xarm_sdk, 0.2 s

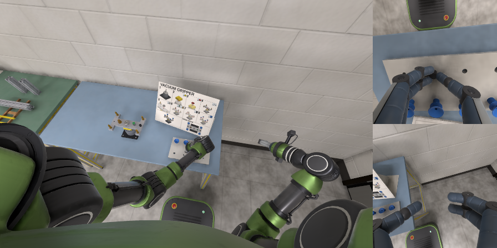R 443 -331 331, 59 -13 -80, -20 -98 1, 44, tips 0 -31 129, 12 30 131, -12 30 131. L 434 28 31, -1 -5 -100, 18 98 -5, 5, tips 0 11 144, 12 -10 146, -12 -12 146. Base. Camera 100 11 969, 51 9 -85, 18 -98 0
right.set_servo_cartesian([443.0, -330.6, 331.3, 179.6, -37.3, -11.5])
right.set_gripper_position(295)
right.move_thumb(0.0, -30.9, 129.3)
right.move_index(11.5, 29.9, 130.8)
right.move_middle(-11.5, 30.1, 131.0)
left.set_servo_cartesian([434.3, 27.6, 31.0, -177.2, 0.1, 169.6])
left.set_gripper_position(31)
left.move_thumb(0.0, 10.9, 144.1)
left.move_index(11.5, -9.8, 146.0)
left.move_middle(-11.5, -11.6, 145.9)
base.move(0.0, 0.0, 0.0)

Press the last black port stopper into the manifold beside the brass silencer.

right.set_servo_cartesian([443.1, -330.8, 331.2, 179.5, -37.3, -11.5])
right.set_gripper_position(294)
right.move_thumb(0.0, -30.7, 129.2)
right.move_index(11.5, 30.0, 130.8)
right.move_middle(-11.5, 30.2, 131.0)
left.set_servo_cartesian([436.4, 28.7, 48.5, -177.2, 0.1, 170.1])
left.set_gripper_position(0)
left.move_thumb(0.0, 2.3, 140.5)
left.move_index(11.5, -2.8, 143.0)
left.move_middle(-11.5, -5.0, 143.7)
base.move(-0.1, 0.0, 0.0)
